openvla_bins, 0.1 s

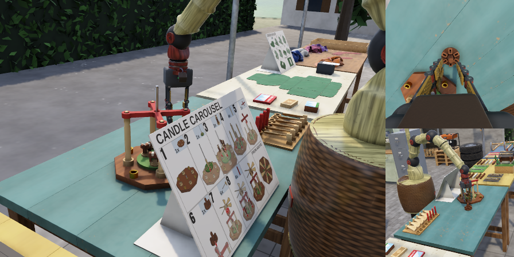R -56 -38 1164, -4 93 38, 96 -6 26, 38. Base. Camera 500, 5 -93 -38

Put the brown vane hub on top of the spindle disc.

128 133 133 128 130 129 73 128 128 128
